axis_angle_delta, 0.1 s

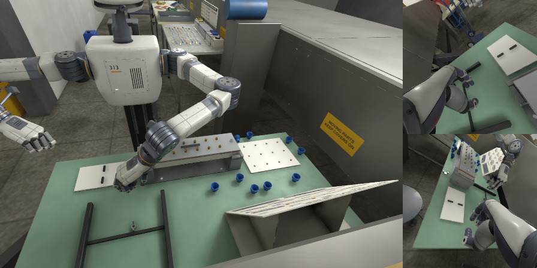R 395 -295 174, 0 -1 -100, 34 94 -1, 10, tips 18 29 106, 18 65 108, 7 44 74, -10 40 66, -22 39 59. L 574 3 130, -1 0 -100, -7 100 0, 34, tips 15 -23 124, 23 -71 126, 6 -73 125, -10 -41 66, -21 -39 59. Base. Camera 990 97 690, -73 21 -65, 24 97 5

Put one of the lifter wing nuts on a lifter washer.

right position: 0.0 0.0 0.0; rotation: 0.98 0.17 -0.08 0.1; gripper: 1.0; index: 0.0 0.0 0.0; middle: 0.0 -0.1 -0.1; ring: 0.0 0.0 0.0; little: 0.1 0.0 0.0
left position: 5.0 -1.3 -1.8; rotation: 0.00 -0.07 -1.00 8.5; gripper: 2.5; thumb: 0.0 -0.7 -0.1; index: 0.0 0.6 -0.1; middle: 0.0 0.6 -0.1; ring: 0.0 0.0 -0.1; little: -0.1 0.0 0.0
